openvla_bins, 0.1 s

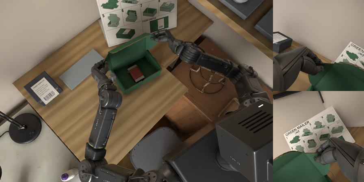R 78 -256 902, -94 -3 35, 16 -91 38, 0, tips 13 33 105, 18 44 105, 3 45 104, -11 44 103, -23 47 91. L -144 -128 846, 27 -72 64, 96 27 -10, 0, tips 13 -31 104, 18 -42 106, 4 -43 105, -12 -43 104, -24 -55 91. Base. Camera 943, 6 -30 -95

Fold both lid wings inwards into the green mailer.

126 132 126 128 131 132 0 128 128 128 128 128 128 128 128 128 128 128 128 128 128 128 132 128 128 128 126 124 0 128 128 128 128 128 128 128 128 128 128 128 128 128 128 128 128 128 128
